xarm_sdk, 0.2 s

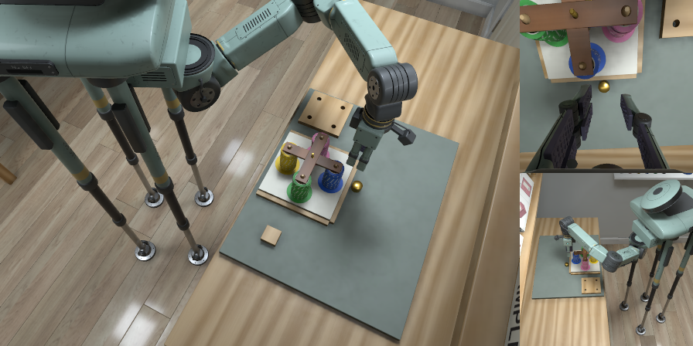R 643 -194 1021, 0 0 -100, 47 88 0, 38. Base. Camera 419 -686 1819, -2 48 -88, 100 3 0
arm.set_servo_cartesian([642.6, -193.9, 1021.1, -179.9, -0.1, 151.7])
arm.set_gripper_position(267)
base.move(0.0, 0.0, 0.0)

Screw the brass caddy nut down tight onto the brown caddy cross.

arm.set_servo_cartesian([652.8, -200.6, 1005.1, -179.9, -0.1, 160.7])
base.move(0.2, 0.0, 0.0)
